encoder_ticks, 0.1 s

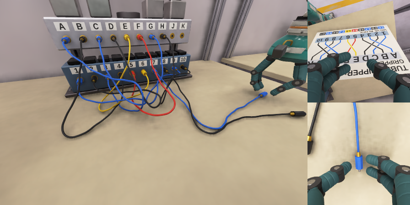R joints 99 100 -117 108 97 -58 14, 360 -480 33, 0 -3 -100, 99 14 0, 24, tips 0 -21 145, 12 20 146, -12 20 146. L joints 88 117 -46 109 122 -115 -83, 264 454 362, -1 1 -100, 30 95 1, 27, tips 0 22 146, 12 -21 147, -12 -21 147. Torso joints 479. Base. Head -20 35. Camera 191 -30 200, 77 -28 -58, -34 -94 0
3176,3186,718,3277,3153,1387,2207,24,0,-21,145,12,20,146,-12,20,146,3046,3384,1522,3290,3431,737,1099,27,0,22,146,12,-21,147,-12,-21,147,479,0,0,2048,1820,2451

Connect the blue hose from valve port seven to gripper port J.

3174,3164,684,3274,3139,1424,2224,16,0,-15,143,12,15,145,-12,15,145,3045,3383,1521,3290,3430,738,1099,27,0,22,146,12,-21,146,-12,-22,146,480,0,0,2048,1819,2451
